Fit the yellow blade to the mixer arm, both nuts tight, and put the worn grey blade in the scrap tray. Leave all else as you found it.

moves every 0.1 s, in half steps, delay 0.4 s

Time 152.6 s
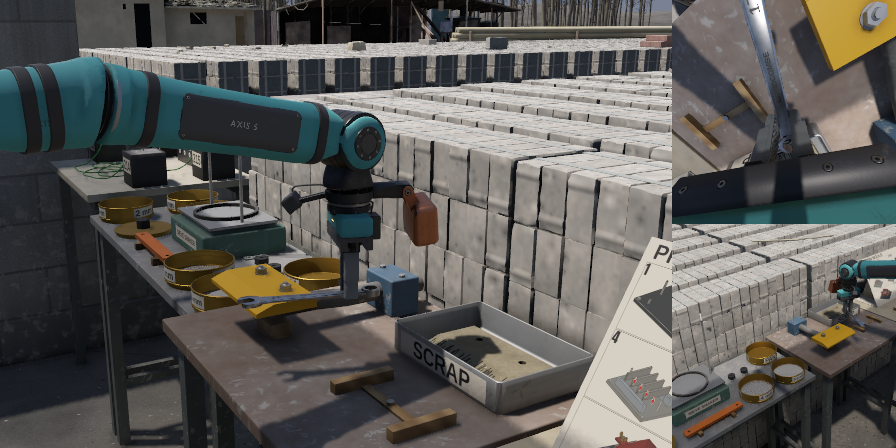C514 R505599522500600500474500596016

R498600500
R498588498500500500500
R498562498
R498536498500500500513
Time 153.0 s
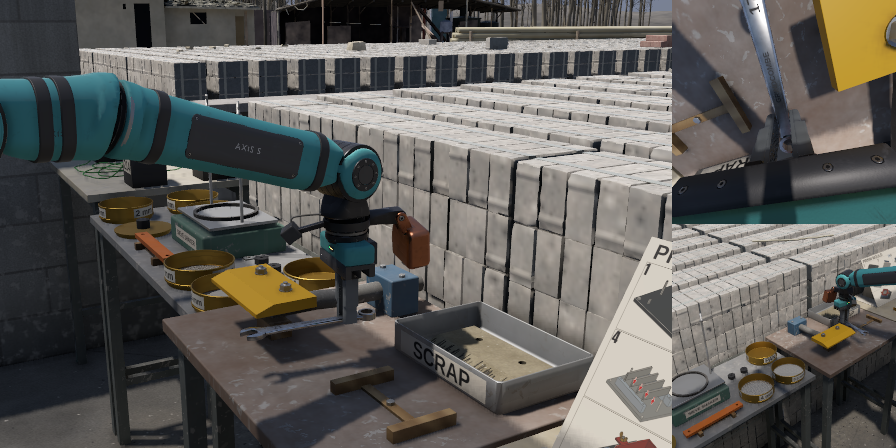C514 R504616525500600500466500594016

hold
hold
hold
hold
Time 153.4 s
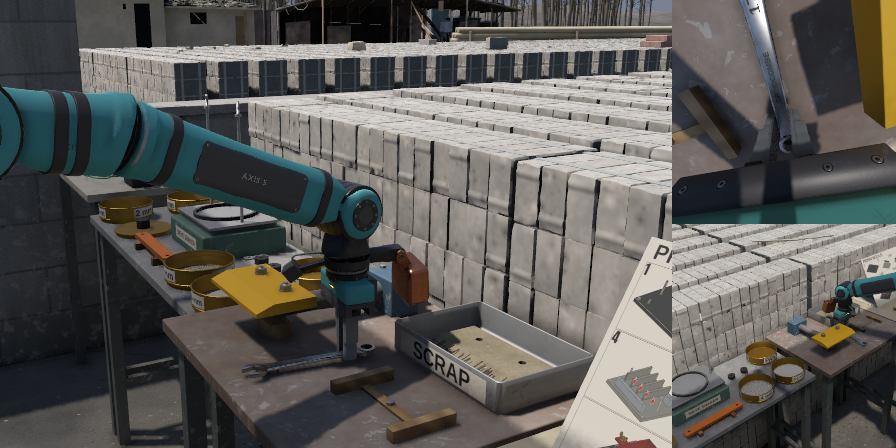C514 R504626525500600500466500594029

hold
R500476498
R500450498
R500410498
R498380498
R498358498
